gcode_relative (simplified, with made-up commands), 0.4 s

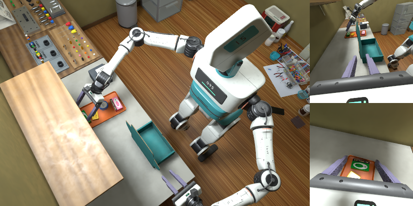R 711 -387 899, 69 4 -72, 6 -100 0, 110. L 549 200 989, 1 -86 -50, -100 -1 -1, 36. Base. Camera 752 282 2120, -31 -34 -89, -80 60 4

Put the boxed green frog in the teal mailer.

T1 G91 G1 X8.9 Y-2.2 Z-41.2 A-0.6 B9.8 C-4.9 S110.4
T2 G91 G1 X8.6 Y-61.8 Z-21.1 A0.0 B0.0 C-0.4 S35.7
